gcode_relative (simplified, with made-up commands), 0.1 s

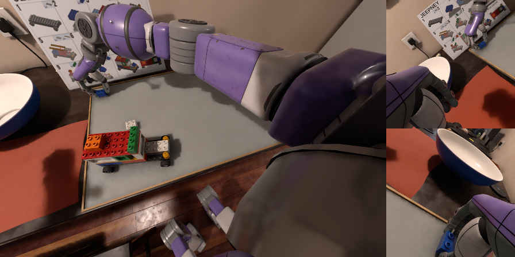R 691 -14 31, 0 0 -100, 45 89 0, 27, tips 15 25 124, 24 68 125, 6 67 125, -10 40 62. L 515 303 176, 0 0 -100, -87 50 0, 24, tips 15 -27 124, 24 -67 126, 7 -66 125, -10 -40 66. Base. Head -41 61. Camera 171 -43 404, 37 -32 -87, -66 -75 0

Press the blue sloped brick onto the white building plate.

T1 G91 G1 X0.3 Y-0.1 Z10.1 A0.0 B0.0 C0.0 S12.3
T1 M100 (ring) 0.0 0.0 -1.5
